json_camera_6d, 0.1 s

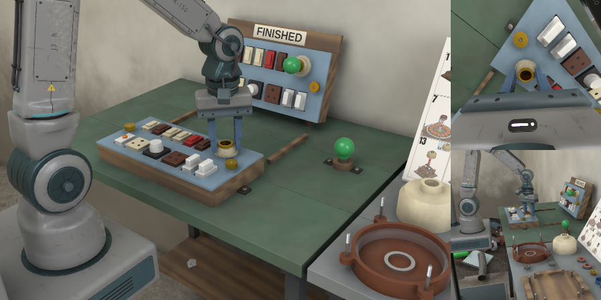R 1 -12 1087, 4 88 47, -99 9 -9, 40. Camera 565, -4 -88 -47
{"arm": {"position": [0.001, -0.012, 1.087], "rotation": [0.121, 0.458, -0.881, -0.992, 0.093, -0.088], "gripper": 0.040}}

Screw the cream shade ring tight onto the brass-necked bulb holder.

{"arm": {"position": [0.001, -0.012, 1.087], "rotation": [0.111, 0.459, -0.881, -0.993, 0.089, -0.079], "gripper": 0.057}}
